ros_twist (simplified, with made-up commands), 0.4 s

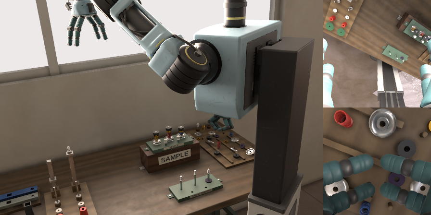R 308 -430 59, 5 34 -94, 99 -14 0, 6, tips 19 -11 109, 19 11 109, -19 11 109, -19 -10 109. L 559 115 606, 0 0 -100, 0 -100 0, 112, tips 19 66 131, 19 -66 131, -19 -66 131, -19 66 131. Base. Camera -323 847 777, 57 -73 -37, -80 -59 -5

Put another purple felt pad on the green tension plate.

right_twist: {linear: {x: 0.040, y: -0.013, z: 0.028}, angular: {x: 0.00, y: 0.00, z: -0.77}}
right_gripper: {position: 0.013}
right_thumb: {thumb_x: 0.000, thumb_y: -0.010, thumb_z: 0.002}
right_index: {index_x: 0.000, index_y: 0.009, index_z: 0.000}
right_middle: {middle_x: 0.000, middle_y: 0.010, middle_z: 0.000}
right_ring: {ring_x: 0.000, ring_y: -0.010, ring_z: 0.000}
left_twist: {linear: {x: 0.000, y: 0.000, z: 0.000}, angular: {x: 0.00, y: 0.00, z: 0.00}}
left_gripper: {position: 0.112}
left_thumb: {thumb_x: 0.000, thumb_y: 0.000, thumb_z: 0.000}
left_index: {index_x: 0.000, index_y: 0.000, index_z: 0.000}
left_middle: {middle_x: 0.000, middle_y: 0.000, middle_z: 0.000}
left_ring: {ring_x: 0.000, ring_y: 0.000, ring_z: 0.000}
cmd_vel: {linear: {x: 0.000, y: 0.000}, angular: {z: 0.000}}
